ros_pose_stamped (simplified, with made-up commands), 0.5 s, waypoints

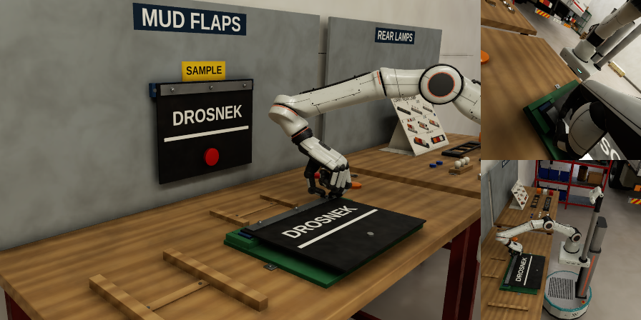R 591 235 43, 2 -1 -100, -92 -40 -1, 0, tips 22 50 154, 26 79 157, 9 63 94, -14 59 83, -31 58 76. Base. Camera -100 1319 460, 68 -70 -23, -71 -70 1
pose: {position: {x: 0.5913, y: 0.2353, z: 0.0428}, orientation: {x: -0.837, y: 0.547, z: -0.009, w: 0.002}}
gripper: {position: 0.0000}
thumb: {thumb_x: 0.0222, thumb_y: 0.0502, thumb_z: 0.1545}
index: {index_x: 0.0260, index_y: 0.0789, index_z: 0.1566}
middle: {middle_x: 0.0091, middle_y: 0.0629, middle_z: 0.0935}
ring: {ring_x: -0.0144, ring_y: 0.0594, ring_z: 0.0831}
little: {little_x: -0.0308, little_y: 0.0582, little_z: 0.0756}
base: {forward: 0.0000, left: 0.0000, turn_left: 0.000}

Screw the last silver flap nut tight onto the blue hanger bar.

pose: {position: {x: 0.5946, y: 0.2350, z: 0.0403}, orientation: {x: -0.624, y: 0.782, z: -0.001, w: 0.008}}
gripper: {position: 0.0005}
thumb: {thumb_x: 0.0262, thumb_y: 0.0612, thumb_z: 0.1495}
index: {index_x: 0.0279, index_y: 0.0696, index_z: 0.1519}
middle: {middle_x: 0.0091, middle_y: 0.0638, middle_z: 0.0889}
ring: {ring_x: -0.0144, ring_y: 0.0604, ring_z: 0.0801}
little: {little_x: -0.0303, little_y: 0.0591, little_z: 0.0728}
